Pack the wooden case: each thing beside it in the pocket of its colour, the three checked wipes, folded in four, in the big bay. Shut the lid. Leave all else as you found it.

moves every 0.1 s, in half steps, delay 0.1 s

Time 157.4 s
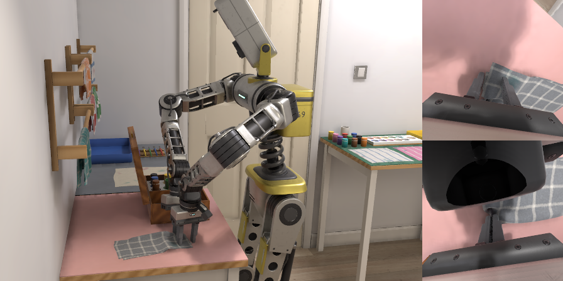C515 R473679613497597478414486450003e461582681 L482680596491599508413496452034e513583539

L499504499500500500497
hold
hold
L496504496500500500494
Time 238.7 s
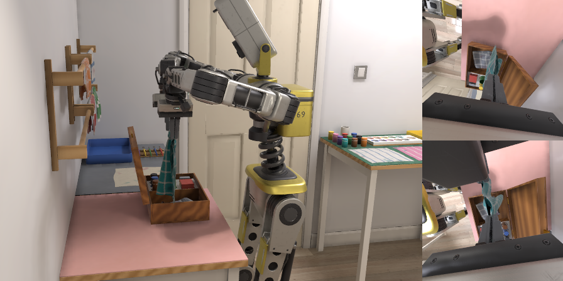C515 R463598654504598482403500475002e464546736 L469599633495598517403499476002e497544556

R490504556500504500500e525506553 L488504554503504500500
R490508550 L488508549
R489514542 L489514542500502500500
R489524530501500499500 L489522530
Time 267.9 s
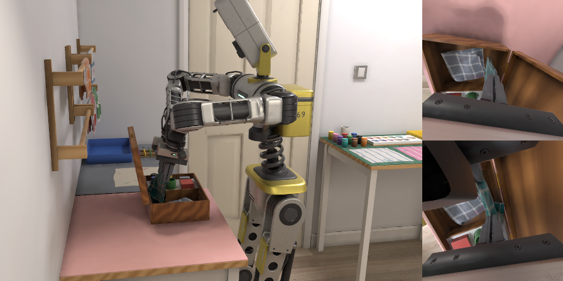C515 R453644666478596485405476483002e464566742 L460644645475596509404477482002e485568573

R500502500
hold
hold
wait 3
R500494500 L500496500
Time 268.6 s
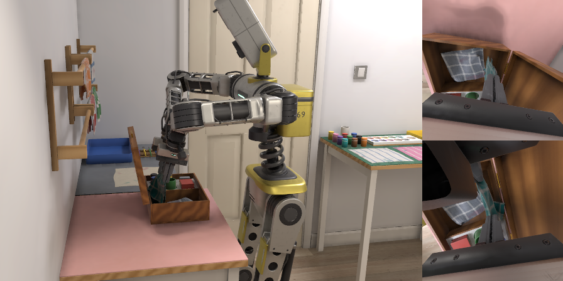C515 R453644666478596485405476483002e464566742 L460644645475596509404477482002e485568573

R501488501 L500490500
R503482500 L503482500
R503480500501500499500 L504478501
R504474501 L506474500500502500500
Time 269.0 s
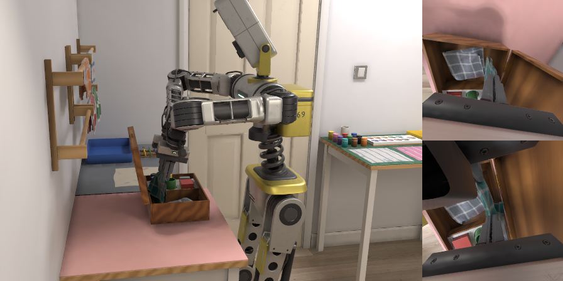C515 R454641666479597485404476483002e464564743 L460641646475596509404477482002e485567573

R504470501 L506470500
R506464500 L506464500e503472494
R506458500500500497500e504474504 L506460500
R506452497e505470507 L506452500
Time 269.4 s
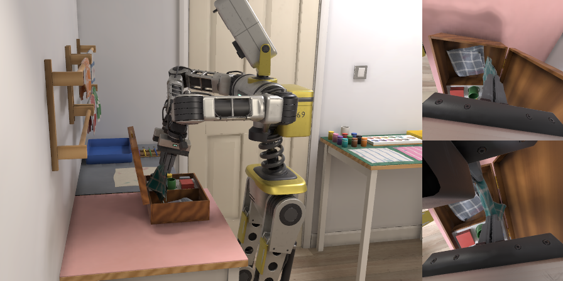C515 R455633667480597485404477483002e465560744 L462633645475596509404477483002e485561571

R506446497500500500500e506468505 L506446497
R506442497 L507442495
R505438494 L508438494499500501500
R506438487 L508438488
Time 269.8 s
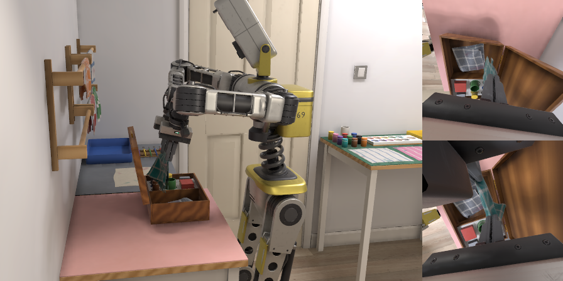C515 R456620666480597485404477483002e467553745 L463620645474596509404476483002e487554569

R508442480500500503500 L508442483
R507446471500498503500 L507446471500498500500
R508450461 L510450460500496500500
R509456449500498500500 L510456450
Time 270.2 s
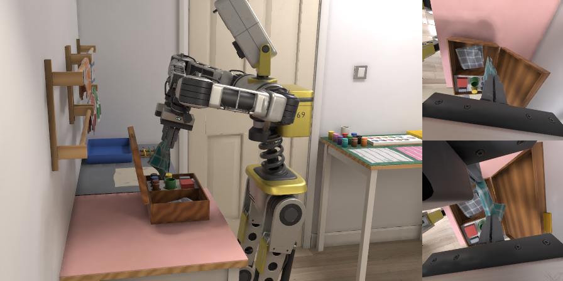C515 R458608660478596485405476482002e465547739 L465608638474596508405476482002e491548563

R509460440500496500500 L512460443500496500500e539478449
R510464436500496500500 L514464437500496500500e544480446
R510466433499496499500 L514466434500496500500
R511468432500496497500 L514468431500496497500
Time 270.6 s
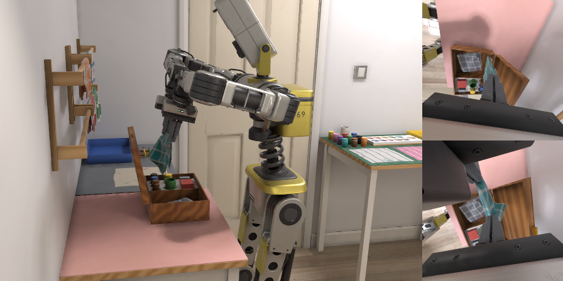C515 R460600646479597484405476479002e461541726 L468600625473596508405475479002e501545551

R512470430500496497500e494476429 L514470431
R515474430500496497500e498478428 L517476431500498497500
R517478428501498496500e500484429 L518478430501496496500
R515480430500498494500 L517478428501496493500
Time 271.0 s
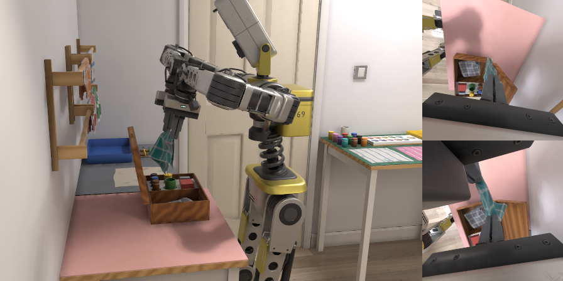C515 R463594630483597485405479477002e460537710 L471594610476597508405478477002e514546539

R515480430500498494500 L515480430501498493500
R515482433501498496500 L517482434500498494500
R514484437501498496500 L517484437500498494500
R513486444500498494500 L515486446501498496500
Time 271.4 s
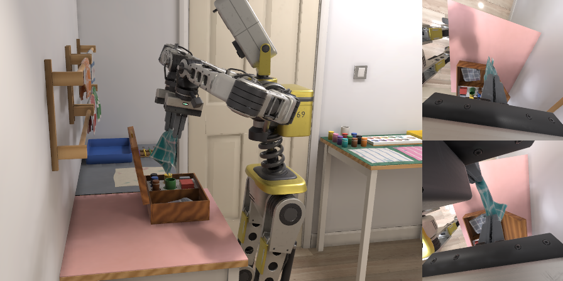C515 R466590615487598485405483475002e462536695 L475590595480598508405483475002e526549532

R509488457501498496500 L509488457501498496500
R506492470 L506492470
R505494480 L505496480500500497500e518496495
R502496489499500499500 L504498490
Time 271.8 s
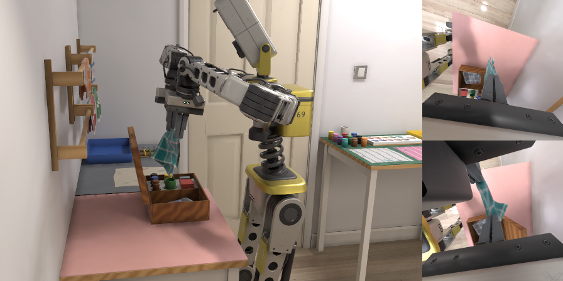C515 R468588608489598486405486474002e463536687 L477588587483598509404485474002e532550529

Re503494497 L501498496
hold
hold
hold
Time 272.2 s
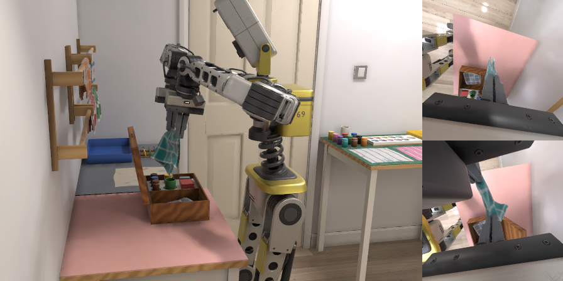C515 R468587607490598485404486474002e464536687 L477588587483598509404486474002e533549529

hold
R500500500
R500500500500500500510
R500500500500500500504
R500498500500500500504
R500498503
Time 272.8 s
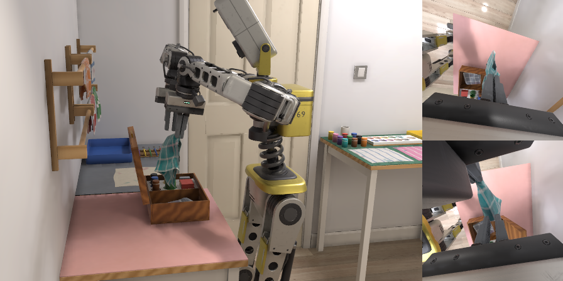C515 R468587607490598485404486474002e464536687 L477588587483598509404486474002e533549529

R500496506499500499519
R499494513494498497500
R499492518491498498505
R501496523486498498500
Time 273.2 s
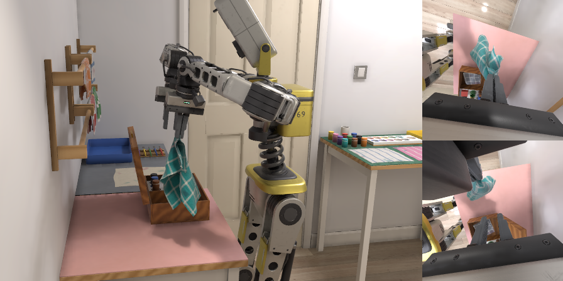C515 R468586609491598482405486474027e462536691 L477588587483598509404486474002e533549529

R501502525480498495503
R500512530476496494500
R501524531473496491503
R503532530470496491500
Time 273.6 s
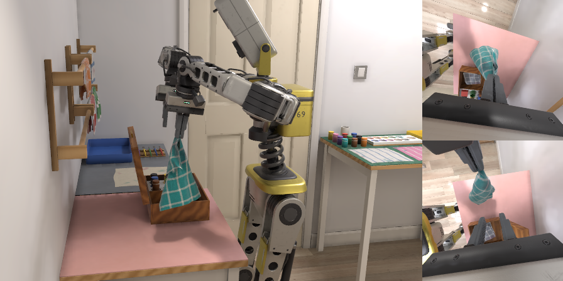C515 R468588615495594467405485474033e458542707 L477588587483598509404486474002e533549529

R504538528469494493500
R504546525470494494500e498556577
R504554520473496494500e502558569
R505562513474496493500e504564558
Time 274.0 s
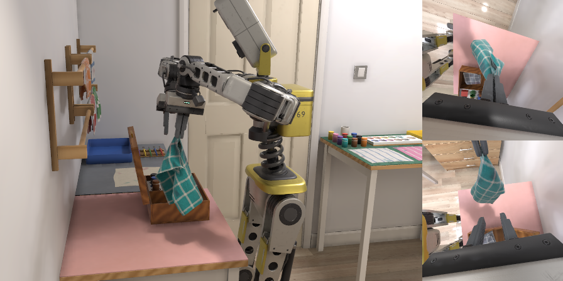C515 R469597621501584446405484474033e458555723 L477588587483598509404486474002e533549529

R506566508476496494503
R506570508477496495500
R506570505477496495500
R503568503478496494500
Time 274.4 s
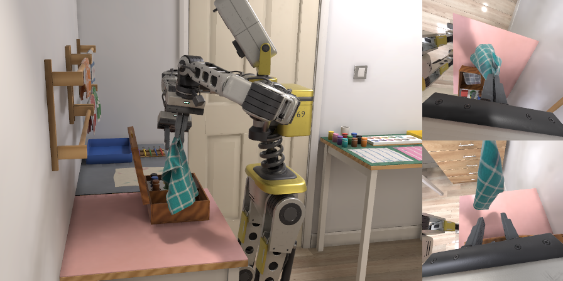C515 R470612623506573431405483474036e460570733 L477588587483598509404486474002e533549529

R504564501480496495500
R503556497484498496500
R501550496487498496500
R503542494489498498500
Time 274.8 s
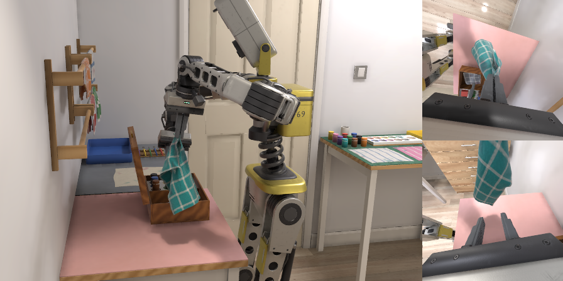C515 R471625623510562422405483474036e463581737 L477588587483598509404486474002e533549529

R503534494491500498500
R501526496496500499500
R500516497497498500500
R500508497e497498497
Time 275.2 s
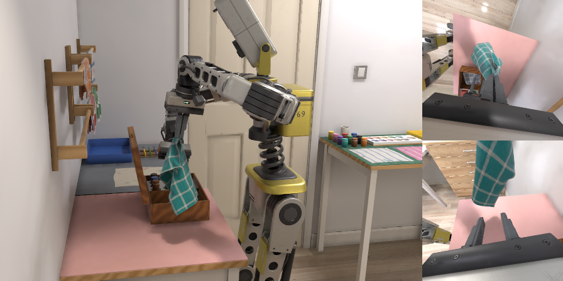C515 R472632622512557419405483474036e464585737 L477588587483598509404486474002e533549529

R500504497499500499500e497496497
hold
hold
hold
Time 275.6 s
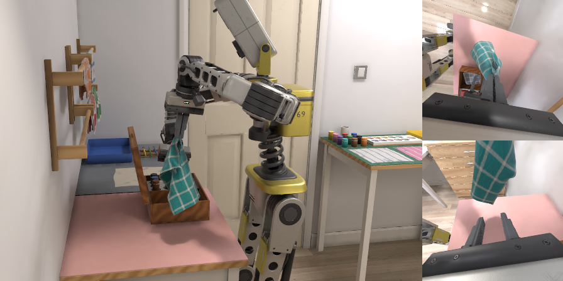C515 R471633621512556418405483474036e464585736 L477588587483598509404486474002e533549529

hold
hold
hold
hold
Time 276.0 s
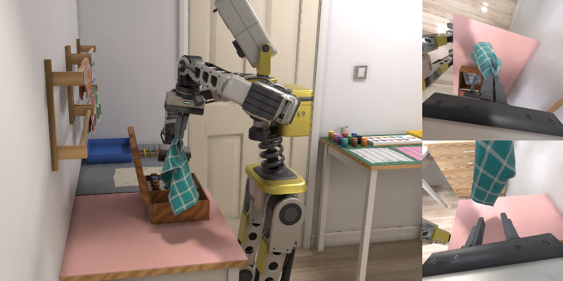C515 R472633621512556418405483474036e464585736 L477588587483598509404486474002e533549529

hold
hold
hold
hold
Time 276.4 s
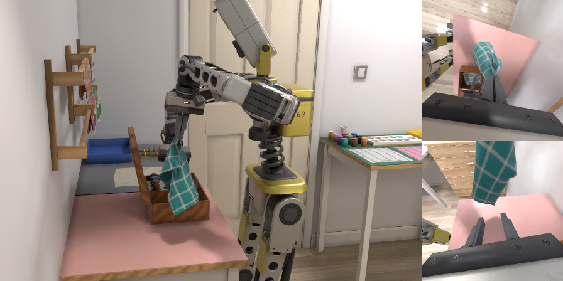C515 R472633621512556418405483474036e464585736 L477588587483598509404486474002e533549529

hold
hold
hold
hold
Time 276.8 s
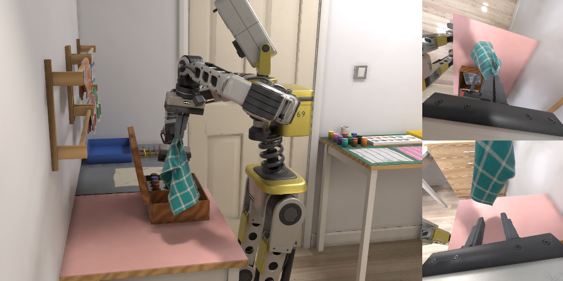C515 R472633621512556418405483474036e464585736 L477588587483598509404486474002e533549529

hold
hold
hold
hold
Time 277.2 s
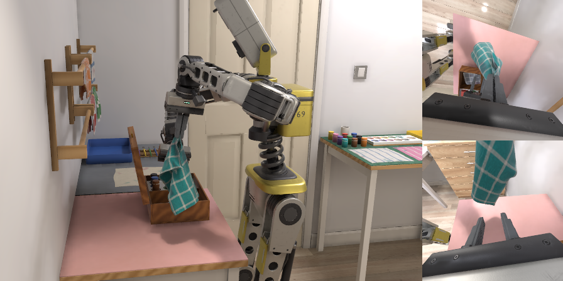C515 R472633621512556418405483474036e464585736 L477588587483598509404486474002e533549529

R503498500499506499500 L496498499500494500500
R504494498497512497511 L491496498500488500500
R506490500497520497500 L489492498500482500500
R507486498496524496516 L486490495500478500500
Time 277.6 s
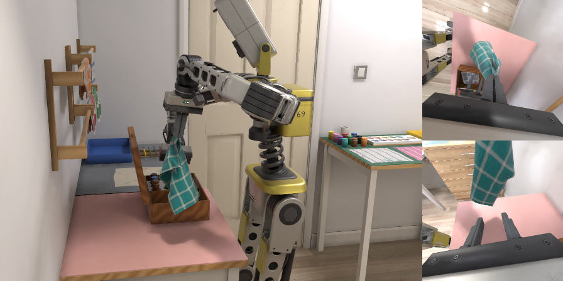C515 R472631621506555417403484482047e466589738 L475587586482598508407486466002e531548529

R507484498491528495500 L481490494500474500500
R507482498491532495509 L478490494500472500500
R507482498491534495500 L478490494499470501500
R507482495491534495508 L480490492499470501500
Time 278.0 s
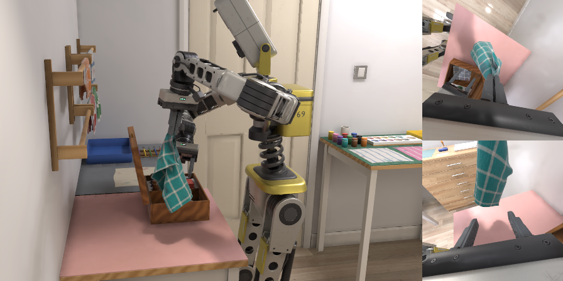C515 R474628621489550414401488506065e474603740 L471585585481598503416485448002e528547531

R505482491491534495500 L480488492500470500500
R502484486490534496507 L478488491500470500500
R499484480490534496500 L478490491500468500500
R497484476491532498508e529554448 L478490491500468500500
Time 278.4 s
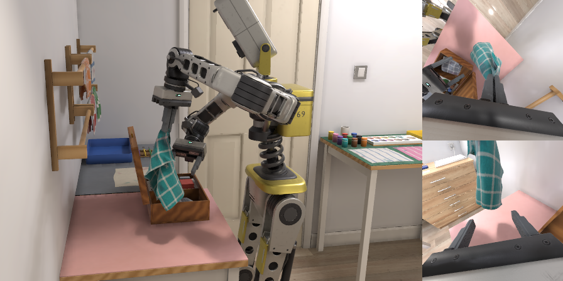C515 R475624618468545416405493532080e483617733 L466582583481598499430485430002e525545533

R496486472490532499500e530550441 L477488490500468500500
R494488471490532499508 L478488491500468500500
R495488473491528498500 L481490491500470500500
R495488479491524498500 L483492492499476501500
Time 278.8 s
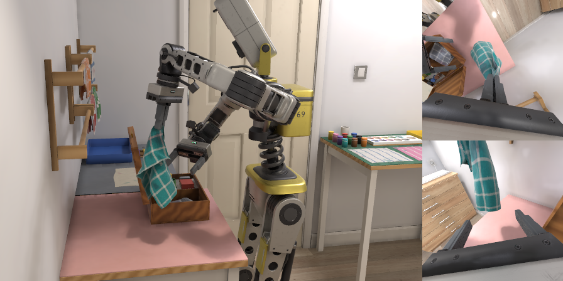C515 R474621612450540423415497553096e489627720 L461580581482598494449486415002e522542535

R496492483493518499500 L487494494500482503500
R499496489497512500500 L493496496501488501500
R501498493500506500500 L496498499500494500500
L497500500
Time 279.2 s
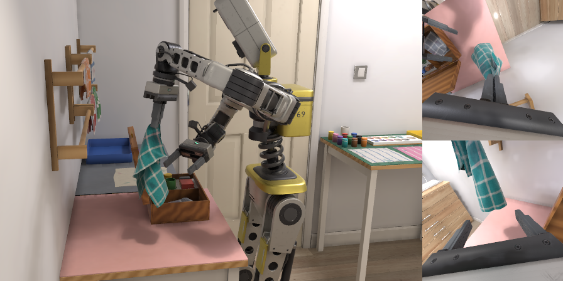C515 R473620609443538427421499562096e493630713 L459579580482598493458485410002e521542536

L500500500500498500500e503490503
R500500500499500501500 L500500500e504492501
R500500500
L500500500
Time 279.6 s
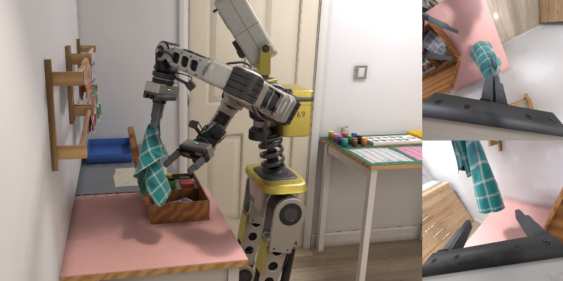C515 R473620609443537427421499562096e493630713 L459579580482598492459485410002e521541537

hold
hold
hold
hold
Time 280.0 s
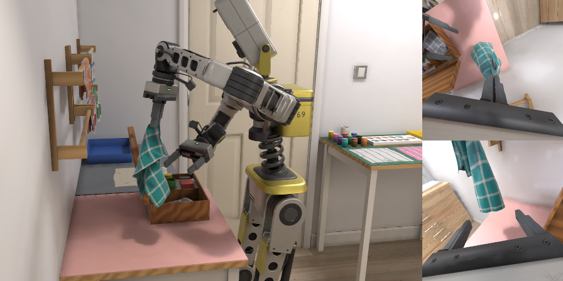C515 R473620609443537427421499562096e493630713 L459579580482598492459485410002e521541537

hold
hold
hold
hold
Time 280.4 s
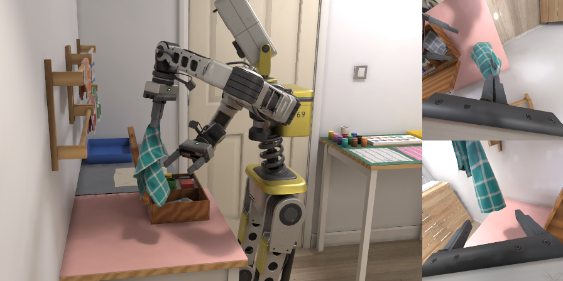C515 R473620609443537427421499562096e493630713 L459579580482598492459485410002e521541537

hold
hold
hold
hold
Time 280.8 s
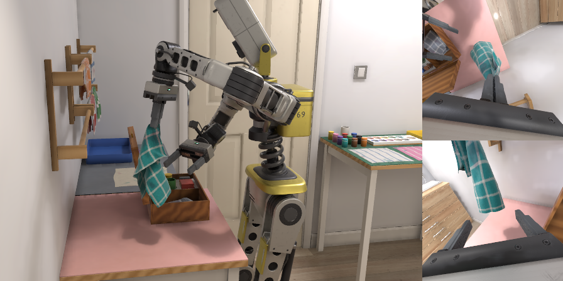C515 R473620609443537427421499562096e493630713 L459579580482598492459485410002e521541537

hold
hold
hold
hold
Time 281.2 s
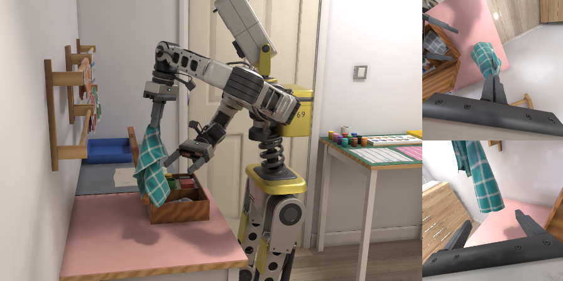C515 R473620609443537427421499562096e493630713 L459579580482598492459485410002e521541537

hold
hold
hold
R494502495499500499500
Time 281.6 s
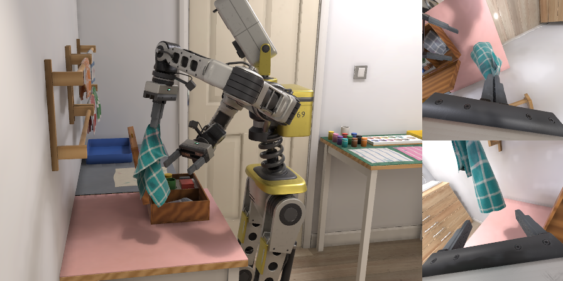C515 R473620609443537427421499562096e493630713 L459579580482598492459485410002e521541537

R488504486499500499504
R483508480497500500500
R480510474496498499503
R477510471494498497500
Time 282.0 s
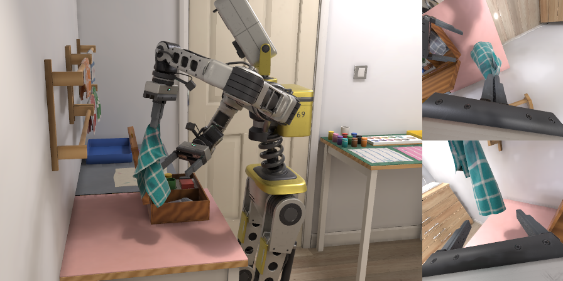C515 R470622605443536426421501561103e493630711 L459579580482598492459485410002e521541537

R476510473496498499500
R478510474
R480510474497500500500
R483510477e491494486
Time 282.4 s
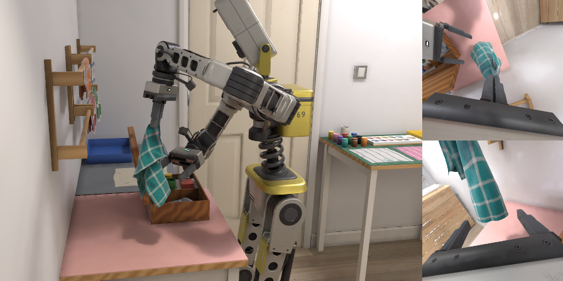C515 R465624599444534425420504561103e491630708 L459579580482598492459485410002e521541537

R485510481e490492488
R485508481e494496486
R488508481
R489506485
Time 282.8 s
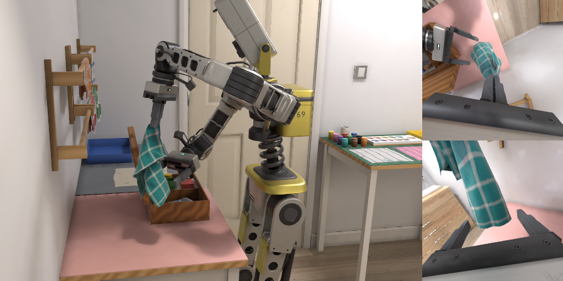C515 R462626594444534424421504561103e490629705 L459579580482598492459485410002e521541537

R491504489
R495502493
hold
hold
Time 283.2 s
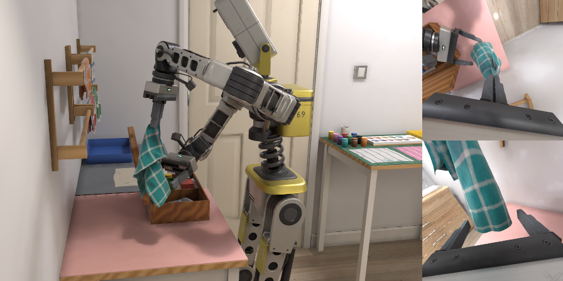C515 R460626593444534425421504561103e490628703 L459579580482598492459485410002e521541537

R500500500500500500487
hold
hold
hold
R501500501500500500488
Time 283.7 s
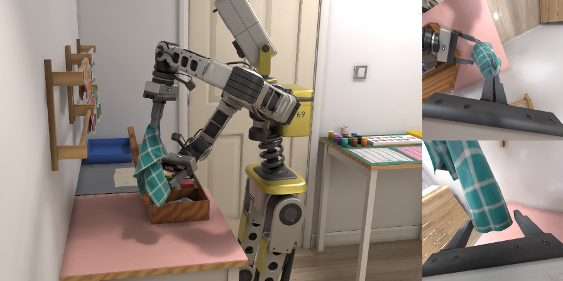C515 R460626593444534425421504561090e490628703 L459579580482598492459485410002e521541536

hold
R500502500
R500502500500500500489
R500500500
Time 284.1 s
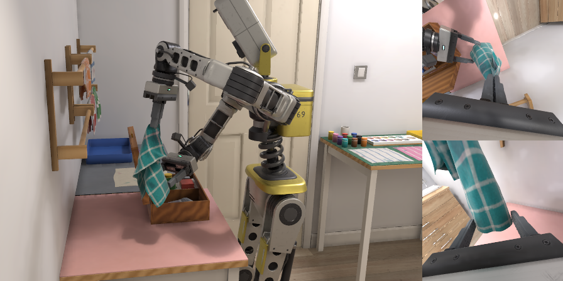C515 R460627593444534425421504561067e490628704 L459579580482598492459485410002e521541536

hold
hold
R500500500500500500490
hold
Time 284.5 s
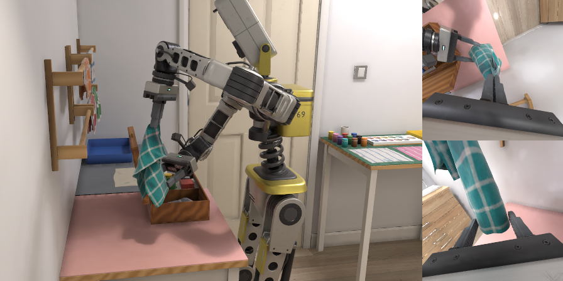C515 R460626593444534425421504561057e490628704 L459579580482598492459485410002e521541536

R500500500500500500497
hold
R500500500500500500490
R500500500500500500490
